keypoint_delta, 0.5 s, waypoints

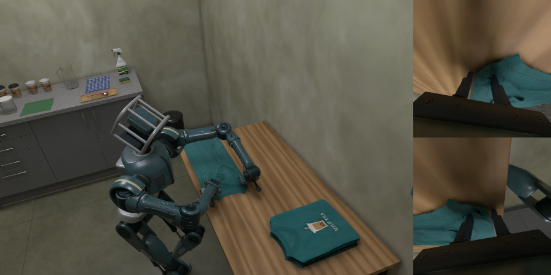R -111 1276 1304, -17 82 55, -95 0 -30, 40. L 102 1275 1381, -18 82 54, -95 0 -31, 40. Base. Camera 2095, -5 56 83, 100 10 0

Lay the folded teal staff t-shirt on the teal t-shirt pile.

R500503502492500496506500500 L499503503507500501494501496 B500500500
